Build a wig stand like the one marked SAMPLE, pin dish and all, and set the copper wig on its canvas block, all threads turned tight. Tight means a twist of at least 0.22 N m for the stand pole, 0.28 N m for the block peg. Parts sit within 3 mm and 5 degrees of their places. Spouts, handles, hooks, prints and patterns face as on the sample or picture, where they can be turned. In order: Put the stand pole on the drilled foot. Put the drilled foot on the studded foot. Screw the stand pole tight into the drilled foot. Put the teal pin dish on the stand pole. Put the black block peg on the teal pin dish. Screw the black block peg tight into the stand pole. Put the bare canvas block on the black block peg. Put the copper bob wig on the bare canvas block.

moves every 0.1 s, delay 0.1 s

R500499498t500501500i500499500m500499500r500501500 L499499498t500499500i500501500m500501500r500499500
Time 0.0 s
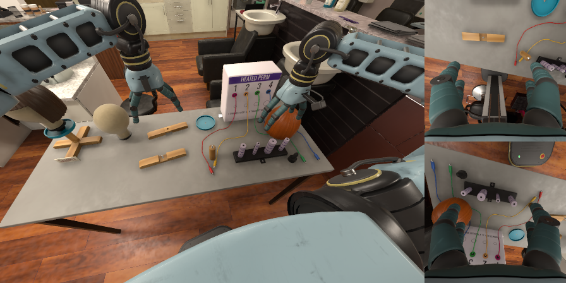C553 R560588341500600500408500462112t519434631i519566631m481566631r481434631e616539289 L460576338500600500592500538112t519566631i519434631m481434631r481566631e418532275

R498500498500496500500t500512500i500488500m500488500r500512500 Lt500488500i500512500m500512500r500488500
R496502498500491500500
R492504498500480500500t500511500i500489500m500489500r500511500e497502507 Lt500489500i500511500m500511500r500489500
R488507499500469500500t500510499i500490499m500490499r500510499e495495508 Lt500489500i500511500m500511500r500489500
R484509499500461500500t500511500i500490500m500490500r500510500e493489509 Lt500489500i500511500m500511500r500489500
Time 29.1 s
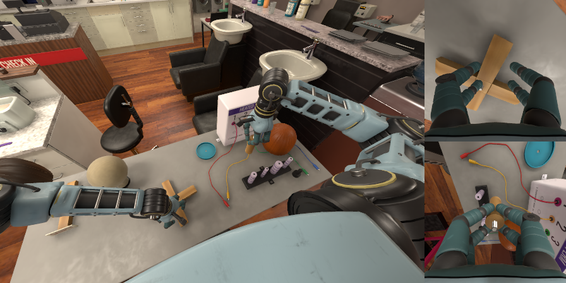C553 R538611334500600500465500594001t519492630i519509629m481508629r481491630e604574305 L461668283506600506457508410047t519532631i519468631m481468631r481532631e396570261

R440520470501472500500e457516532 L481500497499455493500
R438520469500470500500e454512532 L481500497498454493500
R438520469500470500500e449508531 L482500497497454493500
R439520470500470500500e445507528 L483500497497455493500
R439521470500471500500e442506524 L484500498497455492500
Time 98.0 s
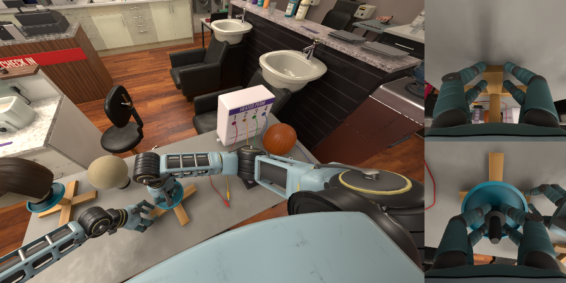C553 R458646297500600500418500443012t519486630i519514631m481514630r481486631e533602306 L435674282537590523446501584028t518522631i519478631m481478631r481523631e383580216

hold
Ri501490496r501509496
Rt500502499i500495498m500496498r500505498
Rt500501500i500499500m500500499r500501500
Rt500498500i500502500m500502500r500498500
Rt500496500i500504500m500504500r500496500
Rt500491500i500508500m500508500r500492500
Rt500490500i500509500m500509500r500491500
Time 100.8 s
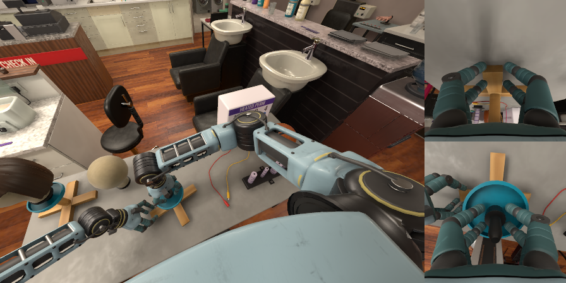C553 R458646297500600500562500579032t518476631i519524631m481524631r481475631e530579321 L435674282537590523446501584028t518522631i519478631m481478631r481523631e383580216

R501500500500422500500
R501499500500422500500
R501499500500422500500
R501499500500423500500
R501500500500423500500
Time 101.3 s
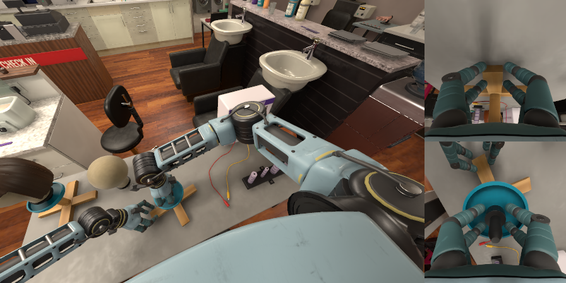C553 R458646297500600500456500590032t518476631i519524631m481524631r481475631e528573323 L435674282537590523446501584028t518522631i519478631m481478631r481523631e383580216

R501500500500423499500e497492501
R500500500500423499500
R500500500500423499500
R501500500499436500500
R501499500500459500500
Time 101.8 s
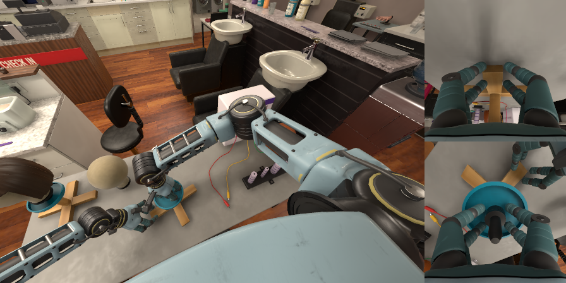C553 R458646297500600500400500503032t518476631i519524631m481524631r481475631e527569323 L435674282537590523446501584028t518522631i519478631m481478631r481523631e383580216

hold
hold
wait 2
Rt500504500i500495500m500496500r500504500
R500500501499500500500
Rt500504500i500495500m500496500r500504500
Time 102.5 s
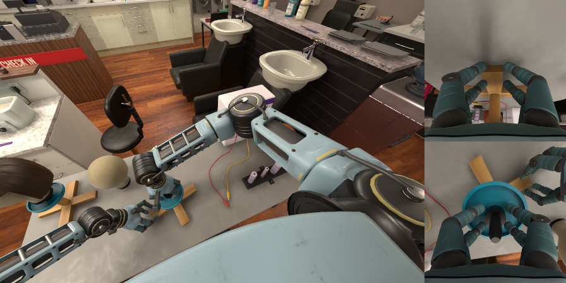C553 R459646297500600500401500487029t518478631i519523631m481523631r481477631e527568323 L435674282537590523446501584028t518522631i519478631m481478631r481523631e383580216

R500500500499504500500t500504500i500495500m500496500r500504500
R501500500500525500500t500504500i500495500m500496500r500504500
R501500500500549500500t500504500i500495500m500496500r500504500
R501500500500567500500t500499500i500497500m500496500r500504500
R501500500500575500500i500500499m500496500r500504500
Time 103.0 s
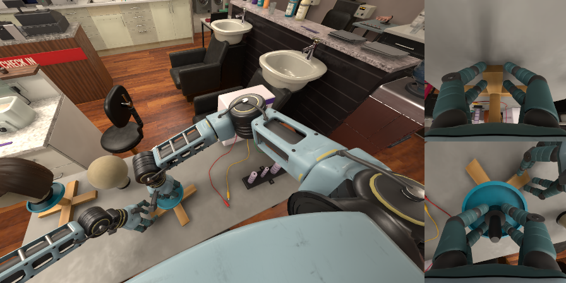C553 R458646297500600499402500519017t518483631i519516631m481518631r481482631e527570323 L435674282537590523446501584028t518522631i519478631m481478631r481523631e383580216

R501500500500577500500t501500500i500499500m500501500r500499500
R501501500500578499500t500505499i500493498m500495498r500505498
R500500500501578500500t500509498i500487496m500490496r500510496
R501500500501578500500t500511497i500484494m500486495r500514495e504515497
R501500500501577500500r500514495
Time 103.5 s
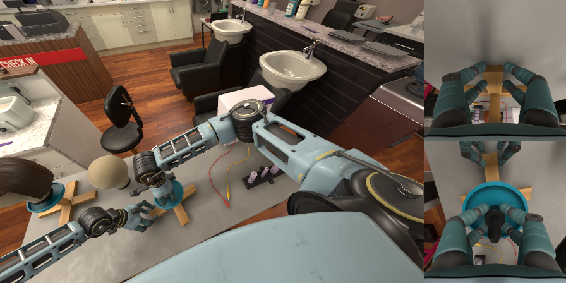C553 R458646297500600500474501596014t519484631i519514631m481515630r481484630e528574322 L435674282537590523446501584028t518522631i519478631m481478631r481523631e383580216

R501500500500577500500
R500500500500577500500r500512495
R500500499500578500500 Lm500492502
R500500499500578500500i500487494
R500500500500578500500
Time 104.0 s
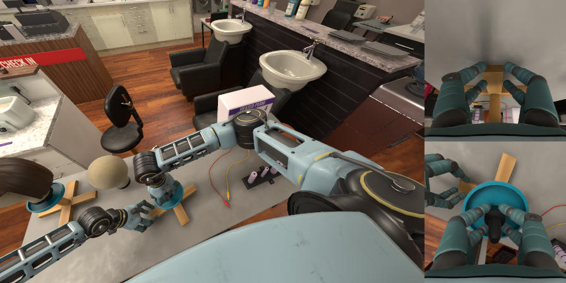C553 R458646297500600499575500566011t519486630i519513631m481515630r481485630e530580321 L435674282537590523446501584028t518522631i519478631m481478631r481523631e383580216

R500500499500577500500
R500500500501577499500
R500500499501578499500
R500500500500578499500
R500500500500578500500e504520489 Lm500493503
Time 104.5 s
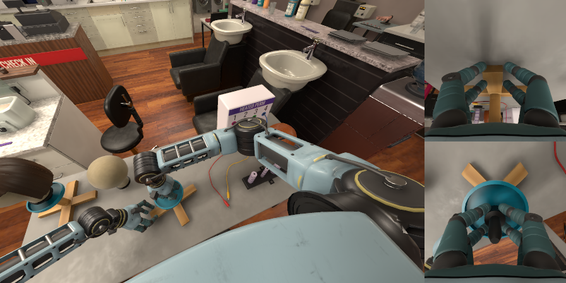C553 R458646297500600500592499461011t519486630i519513631m481515630r481485630e531586318 L435674282537590523446501584028t518522631i519478631m481478631r481523631e383580216

R500500500500577500500
R501500500501577500500
R501500500501577500500
R501500500501578500500
R500500500500578500500
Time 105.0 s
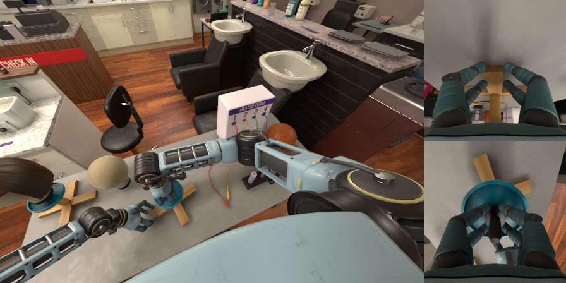C553 R458647297500600500506500400011t519486630i519513631m481515630r481485630e533595313 L435674282537590523446501584028t518522631i519478631m481478631r481523631e383580216

R501500500500578500500
R501500500500573500500 Lm500492503
R501500500500553500500
hold
R501500500500510500500
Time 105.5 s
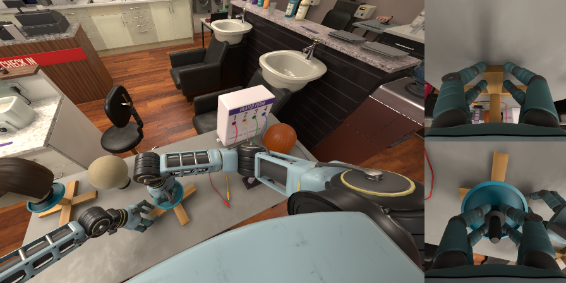C553 R458647297500600500420500440011t519486630i519513631m481515630r481485630e534601308 L435674282537590523446501584028t518522631i519478631m481478631r481523631e383580216

Rt499504498i500491496m500492497r500508497
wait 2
Rt500503499i500492497m500493498r500506498
Rt500498500i500500499m500500499r500500499
Rt500493501i500508501m500506501r500493501
Rt499491501i500510501m500509501r500491501
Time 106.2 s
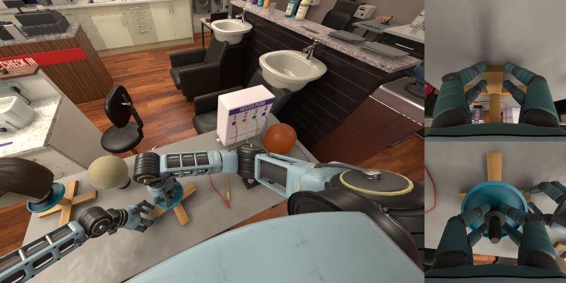C553 R458647297500600500418500443016t519483630i519515630m481517630r481484630e533601308 L435674282537590523446501584028t518522631i519478631m481478631r481523631e383580216

Rt499491501i500511501m500509501r500491501 Lm500492502
Rt500496500i500507500m500506500
Rt500499500i500503500m500502500r500498500
hold
R501499500500487500500i500499500
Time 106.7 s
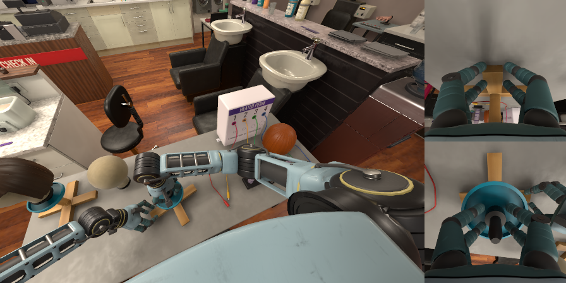C553 R458647297500600500418500443033t519476631i519525631m481525631r481475631e533601307 L435674282537590523446501584028t518522631i519478631m481477631r481523631e383580216

R501499500500463500500
R501499500500441500500
R500500500500428500500
R500500500500425500500
R501500500500424500500e498483513
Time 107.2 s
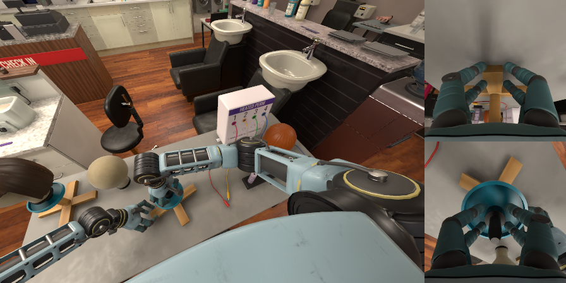C553 R458647297500600500479500402032t519476631i519524631m481524631r481476631e533595313 L435674282537590523446501584028t518522631i519478631m481477631r481523631e383580216

R501499500499423500500 Lm500493503
R501499500499423500500
R500499500499423500500
R501500500500423500500
R501500500500423500500
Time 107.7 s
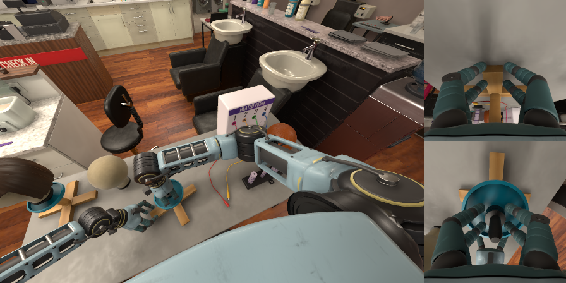C553 R458647297500600500578499438032t519476631i519524631m481524631r481476631e532588317 L435674282537590523446501584028t518522631i519478631m481478631r481523631e383580216

R501500500500423500500 Lm500492503
R501499500499423500500
R501499500499423500500
R501499500499423500500
R500500500499423501500
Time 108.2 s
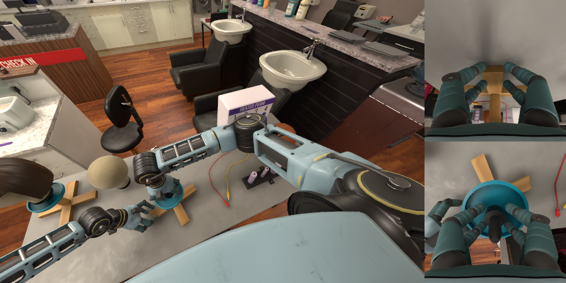C553 R458646297501600500590500543032t519476631i519524631m481524631r481476631e530580320 L435674282537590523446501584028t518522631i519478631m481478631r481523631e383580216

R501500500499423501500
R501500500500423501500
R501499500500423500500e498490503
R501499500500423500500
R500499500499423500500
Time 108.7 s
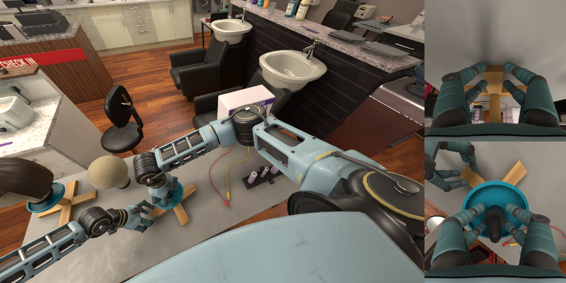C553 R458646297500600500501500600032t519476631i519524631m481524631r481476631e529575322 L435674282537590523446501584028t518522631i519478631m481478631r481523631e383580216

R500500500499423500500
R501500500500436500500
R501500500500460500500
R501500500500482500500
hold
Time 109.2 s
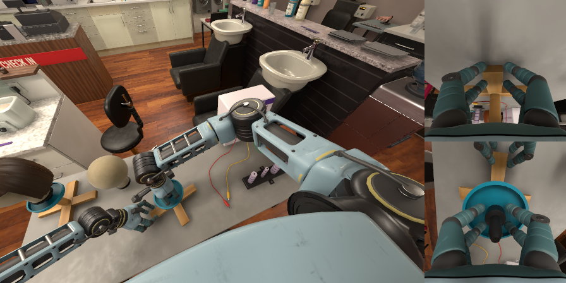C553 R459646297500600500430500571032t519476631i519524631m481524631r481476631e528571323 L435674282537590523446501584028t518522631i519478631m481478631r481523631e383580216

hold
hold
Rt500505500i500495500m500495500r500505500
R500499500
Rt500505500i500495500m500495500r500505500
R500499500500504500500t500505500i500495500m500495500r500505500
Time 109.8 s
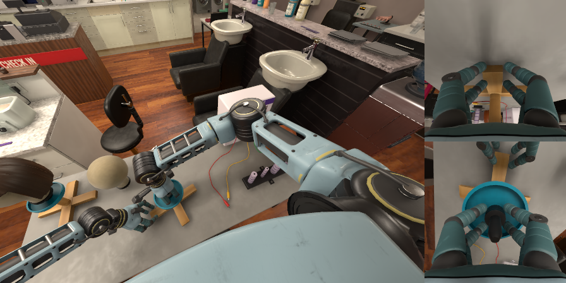C553 R458646297500600500429500571023t519480631i519520631m481520631r481480631e527571323 L435674282537590523446501584028t518522631i519478631m481478631r481523631e383580216

R501500500500525500500t500505500i500495500m500495500r500505500
R501500499500549500500t500505500i500495500m500495500r500505500
R501500500500567500500t500500499i500495500m500495500r500505500
R501500500500575500500t500503499i500496499m500496499r500503499
R501500500501577500500t500508497i500489495m500488495r500510496
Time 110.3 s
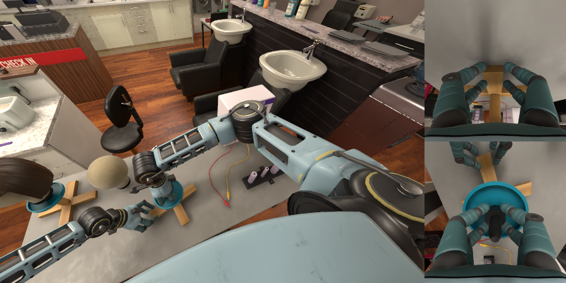C553 R458646297500600499487501599017t519483631i519515632m481516632r481484631e528574322 L435674282537590523446501584028t518522631i519478631m481478631r481523631e383580216

R501500500501573500500t500514495i500483492m500482492r500517492
R501500500501552500500i500482491m500481491r500519491
R501500500500529500500
hold
Rt499508497i500489496m500488495r500511496
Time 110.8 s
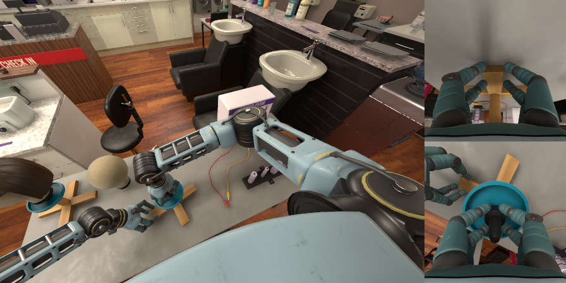C553 R458646297500600500553500585012t519486630i519513630m481514630r481486630e529577322 L435674282537590523446501584028t518522631i519478631m481478631r481523631e383580216

hold
hold
R500499500500524500500e502507498
R500499500500548500500
R501499500500568500500
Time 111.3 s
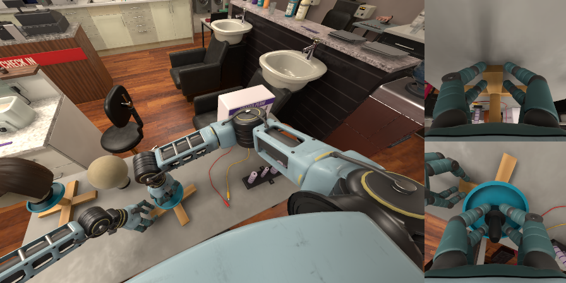C553 R458646297500600499570500572013t519485630i519514631m481515631r481486630e530579321 L435674282537590523446501584028t518522631i519478631m481478631r481523631e383580216

R501500500501570500500t500509496i500486494m500485494r500513494
R501500499501551500500t500511496i500485493m500483493r500515493
R501499500500528500500t500512495i500483492m500482492r500517492
hold
R500499500t499507497i500488495m500488495r500511495
